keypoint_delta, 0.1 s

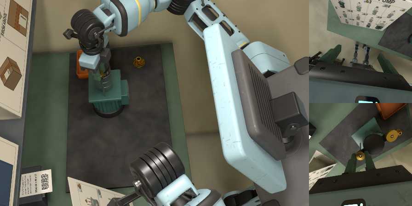R -209 1070 808, 1 100 0, 30 0 95, 25. L -20 877 302, 0 100 0, -22 0 98, 110. Base. Camera 1337, -3 84 54, 100 4 0

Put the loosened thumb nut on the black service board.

R500499500518500509480500494 L500500500 B500500500
